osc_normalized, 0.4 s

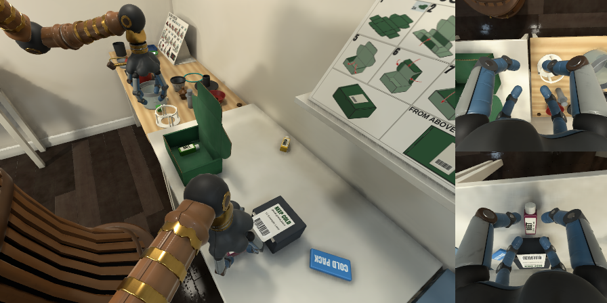R 519 -342 53, 26 -1 -97, 72 67 18, 64, tips 0 -42 178, 42 0 179, 0 42 178, -42 0 179. L 475 322 177, 0 0 -100, -71 70 0, 70, tips 0 45 179, 45 0 179, 0 -45 179, -44 0 179. Base. Camera 367 -547 651, 36 62 -70, 88 -47 3

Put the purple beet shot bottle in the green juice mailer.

[-0.001, 0.001, -0.163, -0.009, -0.004, 0.010, 0.34, 0.000, 0.000, 0.000, 0.000, 0.000, 0.000, 0.000, 0.000, 0.000, 0.000, 0.000, 0.000, 0.000, 0.000, 0.000, 0.000, 0.000, 0.000, 0.29, 0.000, 0.000, 0.000, 0.000, 0.000, 0.000, 0.000, 0.000, 0.000, 0.000, 0.000, 0.000, 0.000, 0.000, 0.000]
